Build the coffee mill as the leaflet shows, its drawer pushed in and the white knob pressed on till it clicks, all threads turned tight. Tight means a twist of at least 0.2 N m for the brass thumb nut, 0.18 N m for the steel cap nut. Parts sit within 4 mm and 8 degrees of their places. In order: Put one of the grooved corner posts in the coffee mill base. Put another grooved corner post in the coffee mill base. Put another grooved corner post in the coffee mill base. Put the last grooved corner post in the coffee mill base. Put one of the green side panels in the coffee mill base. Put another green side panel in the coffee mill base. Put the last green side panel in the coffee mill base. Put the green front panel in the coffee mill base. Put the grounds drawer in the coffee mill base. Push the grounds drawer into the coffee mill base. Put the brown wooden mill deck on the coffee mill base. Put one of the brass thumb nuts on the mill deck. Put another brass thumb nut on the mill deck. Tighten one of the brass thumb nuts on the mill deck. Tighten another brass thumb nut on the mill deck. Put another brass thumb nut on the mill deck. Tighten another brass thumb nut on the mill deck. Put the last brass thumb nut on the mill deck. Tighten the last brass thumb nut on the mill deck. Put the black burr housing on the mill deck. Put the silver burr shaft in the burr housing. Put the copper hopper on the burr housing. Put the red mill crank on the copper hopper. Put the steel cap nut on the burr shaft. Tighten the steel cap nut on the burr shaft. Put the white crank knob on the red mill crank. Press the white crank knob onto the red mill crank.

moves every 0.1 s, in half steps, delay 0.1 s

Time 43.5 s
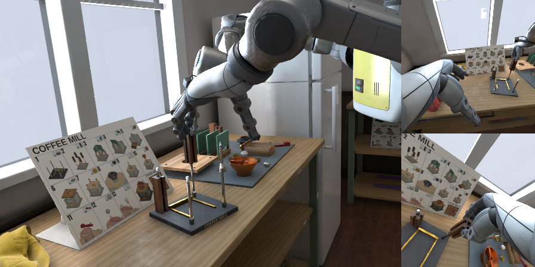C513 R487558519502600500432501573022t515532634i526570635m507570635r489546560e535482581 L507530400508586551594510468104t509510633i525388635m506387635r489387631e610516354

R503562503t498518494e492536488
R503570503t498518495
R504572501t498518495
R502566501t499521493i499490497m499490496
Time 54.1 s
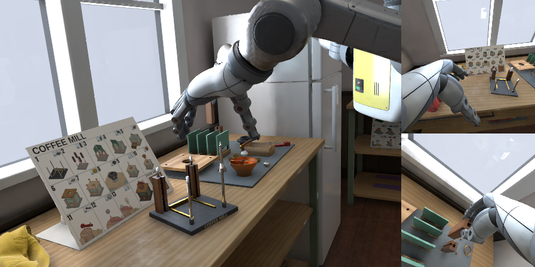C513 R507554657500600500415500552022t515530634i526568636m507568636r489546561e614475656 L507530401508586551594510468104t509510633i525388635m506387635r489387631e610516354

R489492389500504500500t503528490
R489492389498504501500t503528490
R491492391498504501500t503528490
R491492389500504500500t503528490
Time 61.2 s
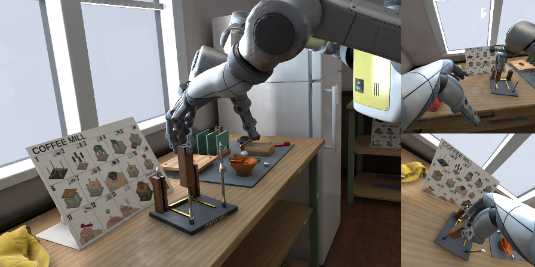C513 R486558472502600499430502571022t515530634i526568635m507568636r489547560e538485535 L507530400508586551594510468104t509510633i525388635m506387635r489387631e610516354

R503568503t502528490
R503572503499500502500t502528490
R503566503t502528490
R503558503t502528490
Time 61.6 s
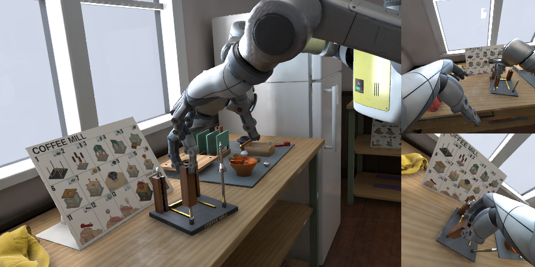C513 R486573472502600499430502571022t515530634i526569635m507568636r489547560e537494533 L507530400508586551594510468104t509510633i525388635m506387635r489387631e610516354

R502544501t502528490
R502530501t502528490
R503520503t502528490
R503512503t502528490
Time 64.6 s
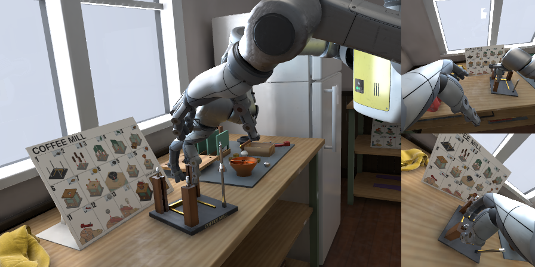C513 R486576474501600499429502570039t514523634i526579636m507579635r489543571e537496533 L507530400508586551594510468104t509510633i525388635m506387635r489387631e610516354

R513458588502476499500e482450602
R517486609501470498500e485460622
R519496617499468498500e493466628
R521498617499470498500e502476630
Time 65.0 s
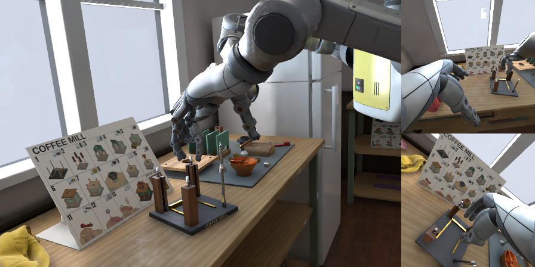C513 R489568492501600499417501556039t514523634i526579636m507579635r489543571e534484555 L507530400508586551594510468104t509510633i525388635m506387635r489387631e610516354

R523496614501470498500e511480625
R523498614502470499500e521482623
R521500615500470500500e530488627
R521502615499470498500e538494626
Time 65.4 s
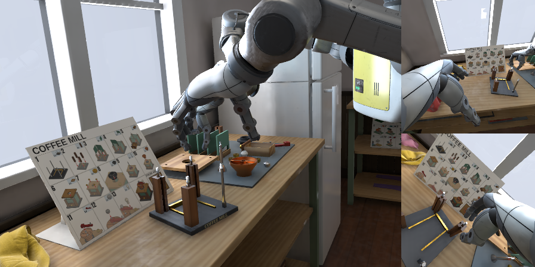C513 R493567516501600500407501536039t514523634i526579636m507579635r489543571e536479583 L507530400508586551594510468104t509510633i525388635m506387635r489387631e610516354

R519504615499468498500e548498624
R519506615500468500500e557502619
R520506613500470500500e564504615
R520506613499470498500e573504609
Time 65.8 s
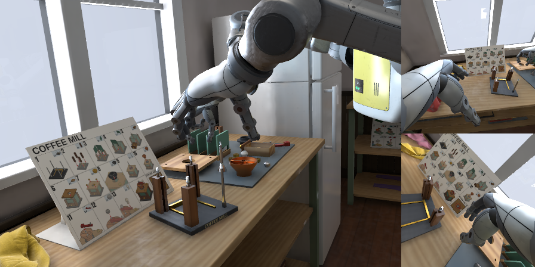C513 R497568541501600500401501513039t514523634i526579636m507579635r489543571e547478611 L507530400508586551594510468104t509510633i525388635m506387635r489387631e610516354

R520506613499470498500e581502600
R521508615500470500500e587500592
R520506613498470501500e590498581
R520506613498470501500e589496569
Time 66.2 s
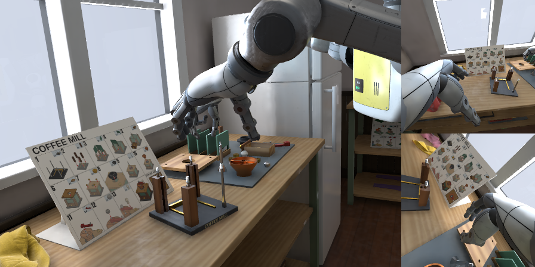C513 R501570565501600501401501490039t514523634i526579636m507579635r489543571e564478633 L507530400508586551594510468104t509510633i525388635m506387635r489387631e610516354

R519508615500470500500e586492558
R518506613500470500500
R518506613498470499500e574496538
R520506611498470499500e566496530
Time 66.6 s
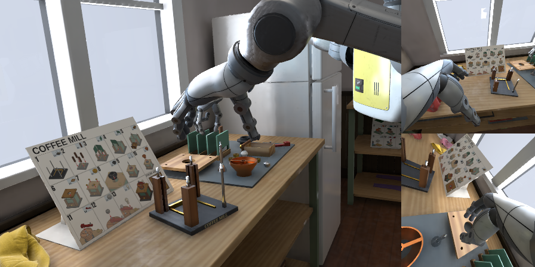C513 R505572589501600501406501467039t514523634i526579636m507579635r489543571e584476647 L507530400508586551594510468104t509510633i525388635m506387635r489387631e610516354

R519506609500470500500e550486517
R517504601502472499500e528472503
R514502583502478501500e511472495
R512502569502482501500e508490500
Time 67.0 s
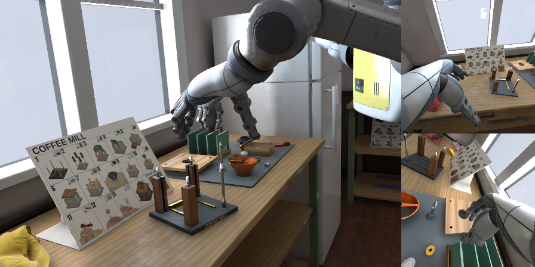C513 R508573612500600500414500448039t514523634i526579636m507579635r489543571e596474651 L507530401508586551594510468104t509510633i525388635m506387635r489387631e610516354

R512504569502480499500e513514509
R517506585501474498500
R521506600501470498500
R520506606499468498500
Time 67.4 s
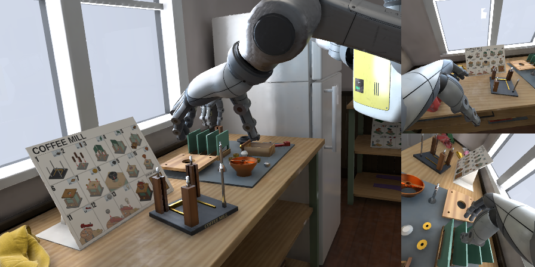C513 R511575629499600501424500435039t514523634i526579636m507579635r489543571e601475653 L507530400508586551594510468104t509510633i525388635m506387635r489387631e610516354

R521506608499468498500
R520506606499468498500e470528498
R520506604499468498500
R515508585499474498500
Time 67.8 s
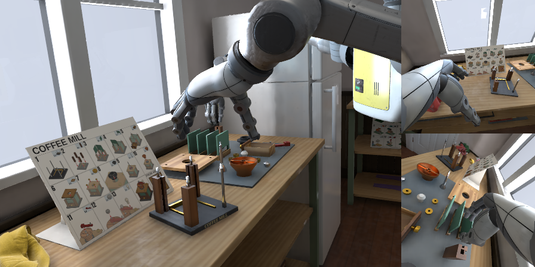C513 R514576653499600500441499420039t514523634i526579636m507579635r489543571e600482655 L507530401508586551594510468104t509510633i525388635m506387635r489387631e610516354

R513512565501480498500e472544497
R509510535e487532499
hold
hold
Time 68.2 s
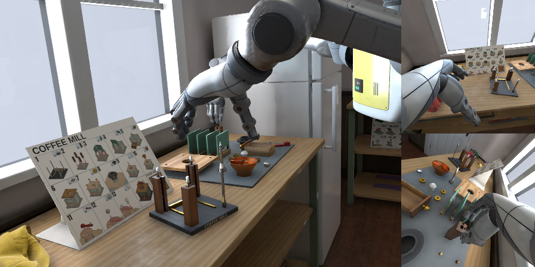C513 R516578664500600500450500413039t514523634i526579636m507579635r489543571e595489655 L507530401508586551594510468104t509510633i525388635m506387635r489387631e610516354

R503498497500500500500
hold
R502498499
hold
hold
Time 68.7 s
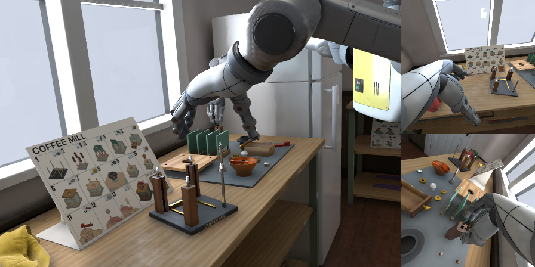C513 R517578664500600500450500413039t514523634i526579636m507579635r489543571e595489655 L507530401508586551594510468104t509510633i525388635m506387635r489387631e610516354

R501498498
hold
R501498498
hold
hold
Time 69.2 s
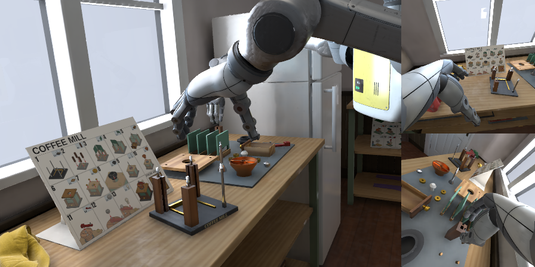C513 R516578664500600500450500413039t514523634i526579636m507579635r489543571e595489655 L507530401508586551594510468104t509510633i525388635m506387635r489387631e610516354

R501508498
R501518498500498500500
R501530498e489526499
R501534498e492534502
R501532498500498500500e494532500
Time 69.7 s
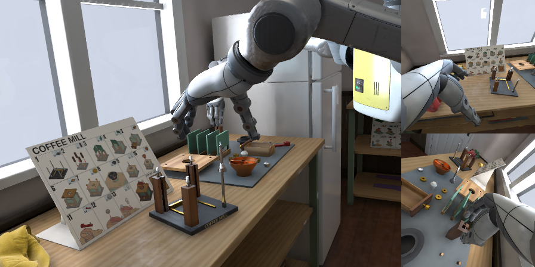C513 R516582664500600500451500413039t514523634i526579636m507579635r489543571e594492654 L507530401508586551594510468104t509510633i525388635m506387635r489387631e610516354

R501524498
R501512498
hold
hold
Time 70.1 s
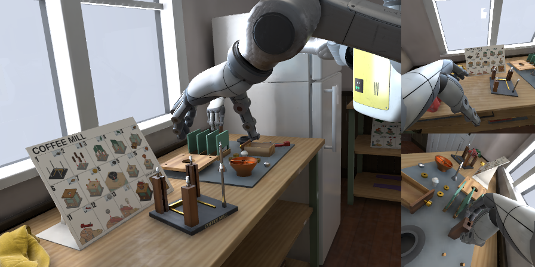C513 R516588663501600500452500412039t514523634i526579636m507579635r489543571e593496655 L507530401508586551594510468104t509510633i525388635m506387635r489387631e610516354

Rt500501500i500498500m500499500
Rt501505500i500494500m500496500
Rm500496500
Rt501504500i500494500m500496500
Rt501503500i500494500m500496500
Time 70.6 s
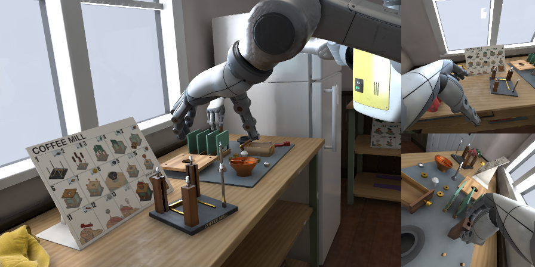C513 R516588663500600500452500412031t515527634i526574636m507576635r489543571e593496655 L507530401508586551594510468104t509510633i525388635m506387635r489387631e610516354

Rt501503500i500494500m500496500
Rt500499500i500499499m500496500
Ri500500499m500496500
Rm500495500
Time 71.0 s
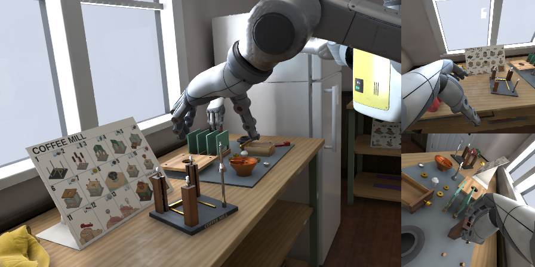C513 R516587663500600500452500412026t515528634i526569636m507571635r489543571e593496655 L507530401508586551594510468104t509510633i525388635m506387635r489387631e610516354

Rt500505499i499498500m500499500
Rt502517496i499493498m499495497r500500498
Rt503527492i498488497m499490495r500500497
R502494499t503528491i498487496m499487495r500500497
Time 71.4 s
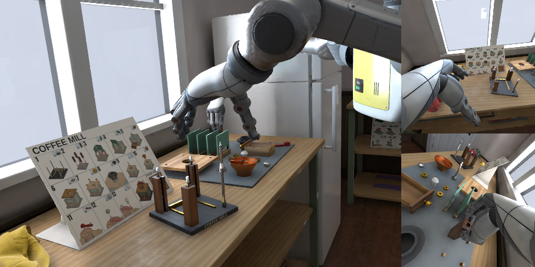C513 R516587663500600500452500412024t515529634i525569635m507569635r489543571e593496655 L507530401508586551594510468104t509510633i525388635m506387635r489387631e610516354

R502472499t502527491i498486496m499487495r500500497
R501444498t502527491r500500497
R503414489t502527491i498486495r500500497
R503396481t502527491r500500497
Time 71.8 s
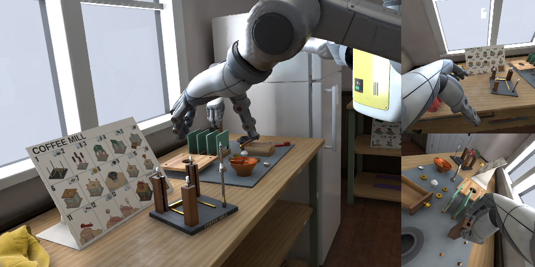C513 R516582663500600500452500412022t515530634i525568635m506569635r489543567e595493655 L507530401508586551594510468104t509510633i525388635m506387635r489387631e610516354

R501390466500502500500t502527490r500501497
R501398450500504500500t502527491r500501497
R499424428500504500500t502527491
R498452407500504500500t502527491r500501498
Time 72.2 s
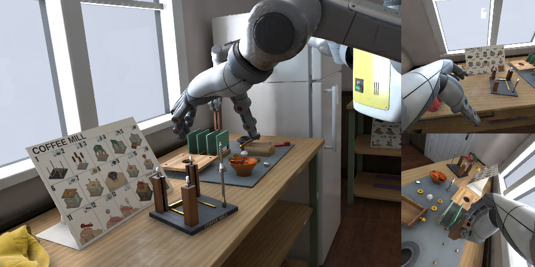C513 R516560656500600500451500413022t515530634i525568635m506569635r489544563e604483656 L507530401508586551594510468104t509510633i525388635m506387635r489387631e610516354

R498474393498506501500t502527491
R498486387498506501500t501527491r499501499e508484498
R498490387498506501500t501527491r499502499e499486496
R498490385498506501500t501527491
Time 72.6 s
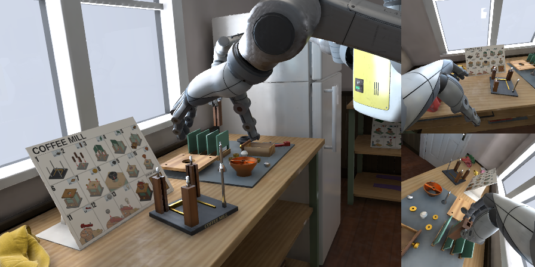C513 R515553635500600501447501415022t515530634i525568635m506569635r489545561e609478656 L507530401508586551594510468104t509510633i525388635m506387635r489387631e610516354

R498492385t501527491
R498492385498504501500t501527491
R498492387498506501500t501527491
R499492388498506501500t501527491
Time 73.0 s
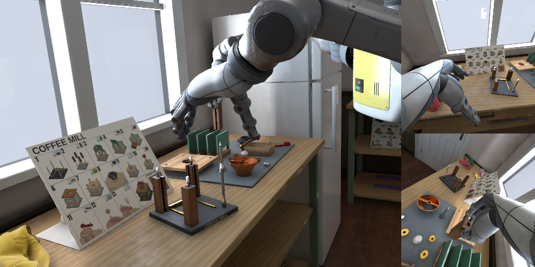C513 R514552610500600501444501417022t515530634i525568635m506569635r488547560e606477655 L507530401508586551594510468104t509510633i525388635m506387635r489387631e610516354

R500492386498506501500t501527491
R498490387498506501500t500527491e448500483
R498490387500506500500t500527491e441502481
R498490387501506502500t500527491e433506475
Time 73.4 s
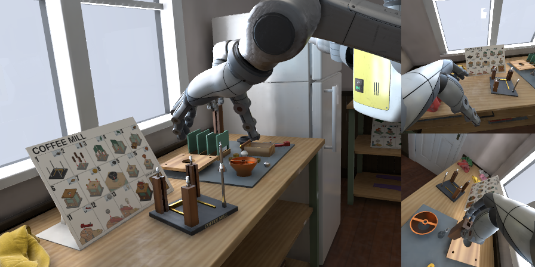C513 R513550585501600500440501420022t515530634i525568635m506569635r488547560e598478653 L507530401508586551594510468104t509510633i525388635m506387635r489387631e610516354

R498492387499506502500t500527491e428512470
R498492387498506501500t500527491e425512467
R499492388498508501500t500527491e418514456
R498492387498508501500t500527491
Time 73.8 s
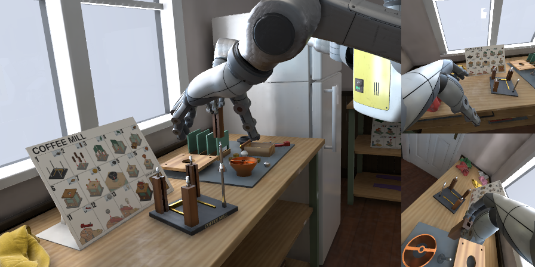C513 R512548561500600501437501422022t515530634i525568635m506569635r488547560e583479647 L507530400508586551594510468104t509510633i525388635m506387635r489387631e610516354

R499492388498506501500t499527491
R499492388498506501500t499527491
R499492388499506502500t499527491
R499490388499506502500t499527491e420512418
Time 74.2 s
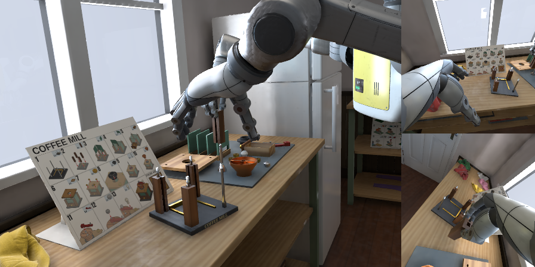C513 R512547536501600500433501426022t515530634i525568635m506569635r488547560e565483635 L507530400508586551594510468104t509510633i525388635m506387635r489387631e610516354

R499490388500506500500t499527491e424504411
R499492388500506500500t499527491e429508405
R499492388t499527491e435508399
R499496397499504502500t499527491e445512405
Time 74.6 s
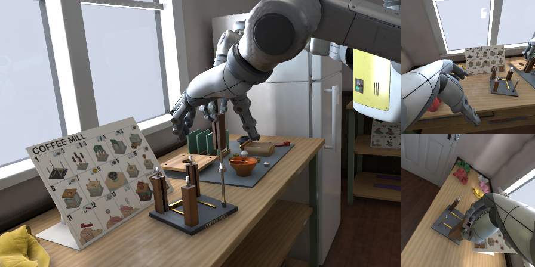C513 R511545508501600501430501429022t515530634i525568635m506569635r488547560e545485610 L507530400508586551594510468104t509510633i525388635m506387635r489387631e610516354

R500512430t498527491e463520433
R501526466498502501500t498527491e480528466
R502522493498502501500t498527491e492520486
Rt498527491m500488495e497512497
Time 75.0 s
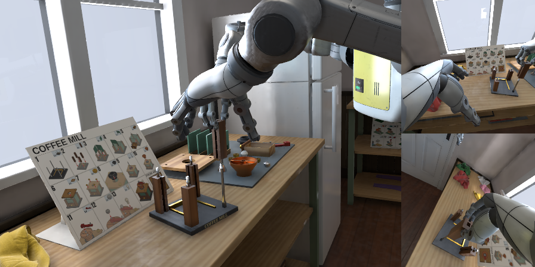C513 R510548494501600501428501430022t515530634i525568635m506569635r488547560e540488601 L507530400508586551594510468104t509510633i525388635m506387635r489387631e610516354

Rt498527491
Rt498527491
Rt498527491
Rt498527491
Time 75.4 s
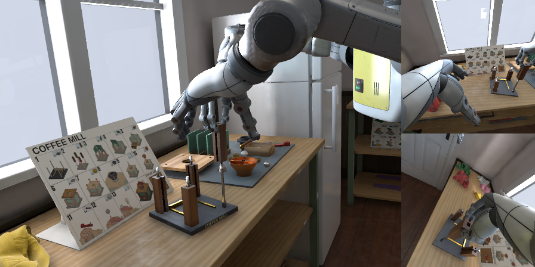C513 R510549495500600500428500431022t515530634i525568635m507569635r488547560e540489601 L507530400508586551594510468104t509510633i525388635m506387635r489387631e610516354

R501498504t497527491
R502498506t497527491
Rt497527491
Rt497527491
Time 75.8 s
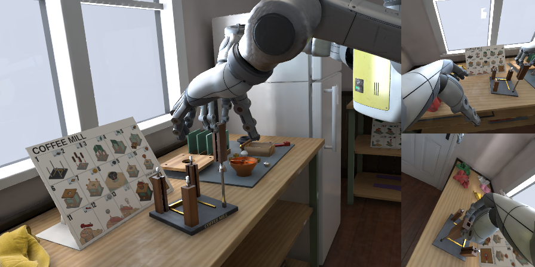C513 R510549495500600500428500431022t515530634i525568635m507569635r488547560e540489601 L507530400508586551594510468104t509510633i525388635m506387635r489387631e610516354

Rt497527491
Rt497527491
Rt497527491
R503500503498502499500t497527491
Rt497527491
R502502501498500499500t497527491
R502502501t496527491
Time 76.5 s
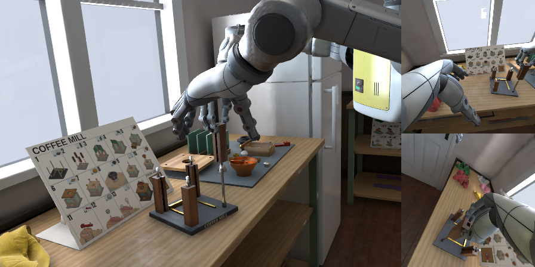C513 R510549495501600499427500431022t515530634i525568635m507569635r488547560e540490602 L507530400508586551594510468104t509510633i525388635m506387635r489387631e610516354

Rt496527491
Rt496527491
Rt496527491
Rt496527491
R502500501t496527491
Rt496527491
R502502501t496527491
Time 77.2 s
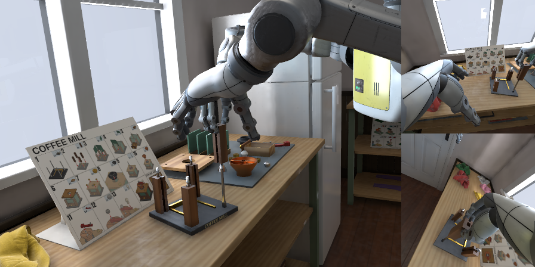C513 R510550495501600499427500431022t515530634i525568635m507569635r488547560e540490602 L507530400508586551594510468104t509510633i525388635m506387635r489387631e610516354

R503506503t496527491
R503508503t495527491
R502506501t495527491
R501506502t495527491
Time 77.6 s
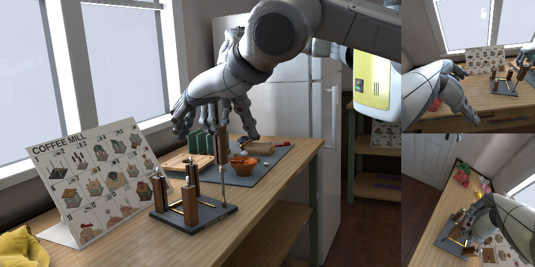C513 R510552495501600499427500431022t515530634i525568635m507569635r488547560e540491602 L507530400508586551594510468104t509510633i525388635m506387635r489387631e610516354

R501506502t495527491
R503504503t495526491
Rt495526491
Rt495527491
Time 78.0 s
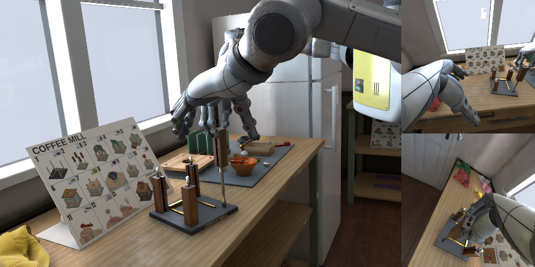C513 R510553495501600499427500431022t515530634i525568635m507569635r488547560e540493602 L507530400508586551594510468104t509510633i525388635m506387635r489387631e610516354

R502498501t495527491
Rt495527491
R502504501t495526491
R502512501t494526491
R503524503t494526491
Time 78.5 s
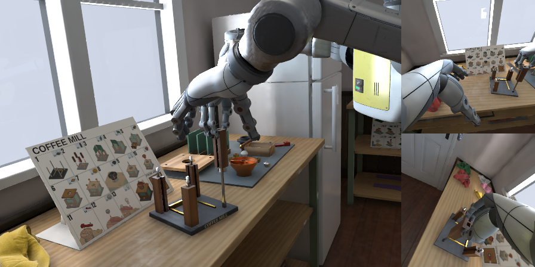C513 R510554495501600499427500431022t515530634i525568635m507569635r488547560e540493602 L507530400508586551594510468104t509510633i525388635m506387635r489387631e610516354

R503536503t494527491
R501550502t494527491
R501562502t494526491e496548493
R502570501t494526491e498552494
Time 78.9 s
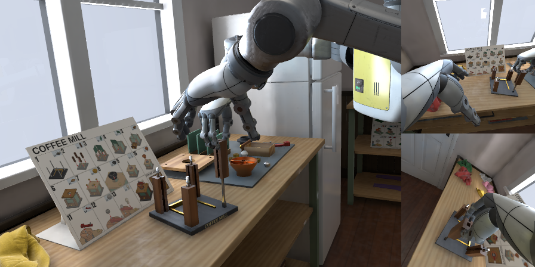C513 R510563495501600499427500431022t515530634i525568635m507569635r488547560e539499602 L507530400508586551594510468104t509510633i525388635m506387635r489387631e610516354

R505572503t494526491e500558494
R505568503t494526491e503558497
R503558503t494526491e503546495
R502546501t494526490e502538493
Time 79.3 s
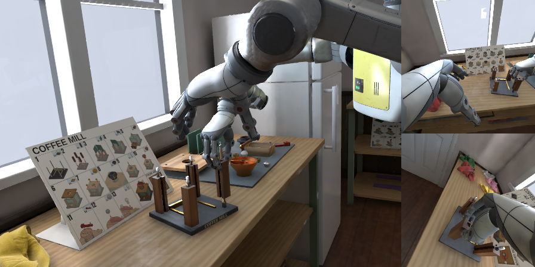C513 R510578495502600499427500431022t515530634i525568635m507569635r488547560e539511601 L507530400508586551594510468104t509510633i525388635m506387635r489387631e610516354

R502530501t493526490e501524496
R502520501t493526491e501516496
R501514504t493526491
R501506504t493526491i499487496
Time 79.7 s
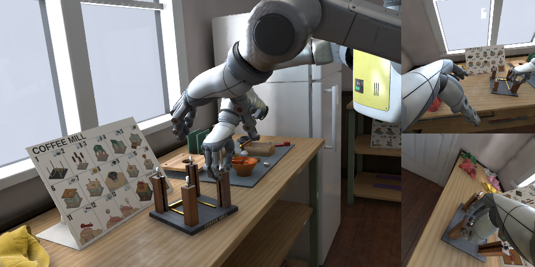C513 R510585495501600499427500431022t515530634i525568635m507568635r488547560e540517600 L507530400508586551594510468104t509510633i525388635m506387635r489387631e610516354

R503502503t493527491
R502502501t493527491
Rt493526491
Rt493526491
R502498501t493526491
Rt493526491
Rt493526491
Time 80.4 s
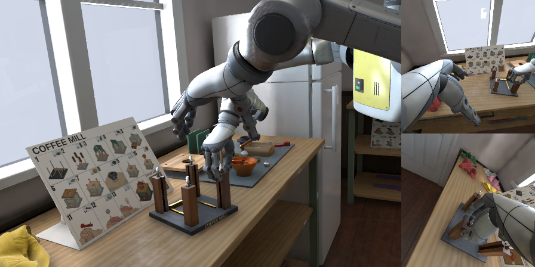C513 R510585495501600499427500431022t515530634i526568635m507568635r488547560e540517600 L507530400508586551594510468104t509510633i525388635m506387635r489387631e610516354

Rt493526491
Rt493526491
Rt493526491
Rt492526491
Rt492526491
Rt494519494i498491497m500492497
R502500501t498505499i500497499m500497499
R503502503t500499500i500501500m500501500
hold
Ri500501500m500501500
Rt500499500i500501500m500501500
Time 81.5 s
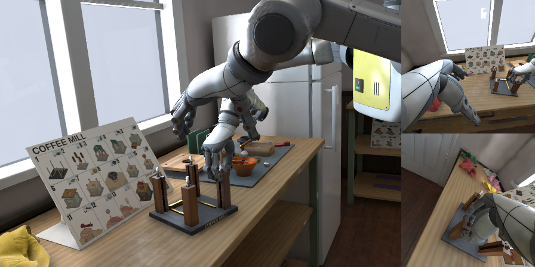C513 R510586495501600499427500431026t515528634i526569635m507570635r488547560e540518600 L507530400508586551594510468104t509510633i525388635m506387635r489387631e610516354

Rt500497500i500503500m500503500
Rt499495500i500507500m500507500r500498504
Rt499497500m500505500r501497507
Rt500499500r501497507
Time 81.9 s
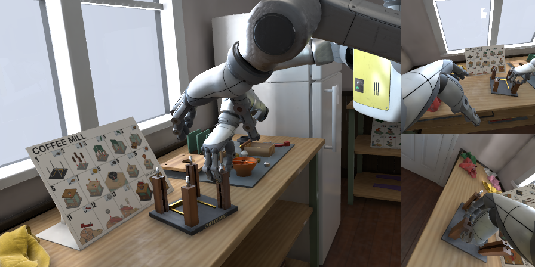C513 R510586495501600499427500431035t514524634i526575635m507575635r489546562e540518600 L507530400508586551594510468104t509510633i525388635m506387635r489387631e610516354

Rt500501500r500499506
Rr500500504
Rr500500503
hold
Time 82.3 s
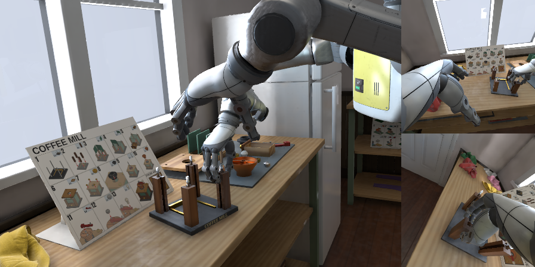C513 R510586495501600499427500431036t514524634i526577635m507576635r489544570e540518600 L507530400508586551594510468104t509510633i525388635m506387635r489387631e610516354

R502492501
R502470501
R501444504501502502500
R498420517501504502500
R497416536500508500500
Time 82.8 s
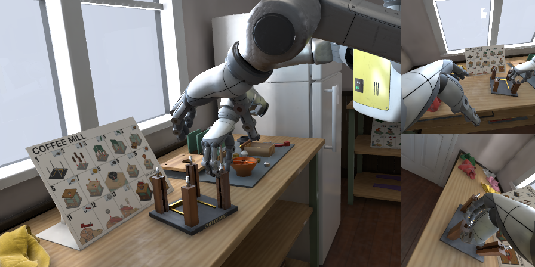C513 R510580495501600499427500432036t514524634i526577635m507576635r489544571e540514601 L507530400508586551594510468104t509510633i525388635m506387635r489387631e610516354

R492446570500516500500e520454551
R487482599500524500500e536480573
R485500612500526500500e544492577
R485504614501526502500e547494574
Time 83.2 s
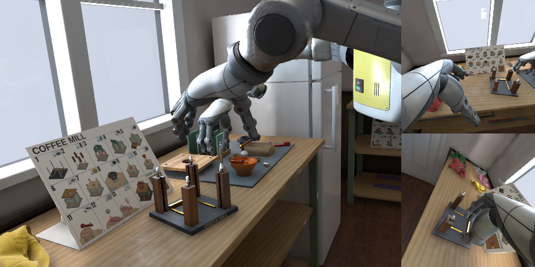C513 R508569508500600498420499440036t514524634i526577635m507576635r489544571e544505612 L507530400508586551594510468104t509510633i525388635m506387635r489387631e610516354

R487506611501526502500
R485506612501526502500
R485506612502526499500
R485506612502526499500
